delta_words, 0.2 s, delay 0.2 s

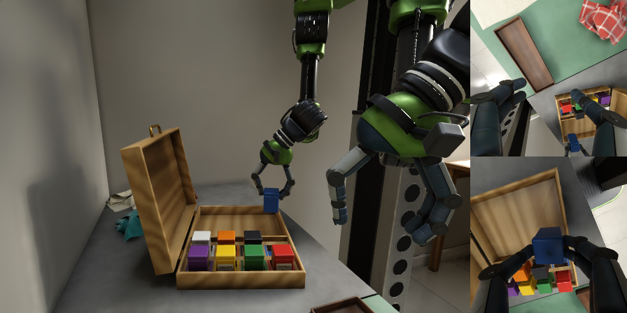R 105 259 679, -9 100 2, 99 9 -14, 39, tips 0 -28 145, 12 28 146, -12 28 146. L 177 145 280, -9 100 2, -96 -9 26, 69, tips 0 43 145, 12 -42 146, -12 -43 146. Base. Camera 399, 0 22 98, 100 0 0

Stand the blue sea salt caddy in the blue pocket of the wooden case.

R right 7 down 17 near 101 tipnear 1 ccw 8 close 15t500510498i500493498m500491498 L right 0 open 1t500500500m500499500 B500500500
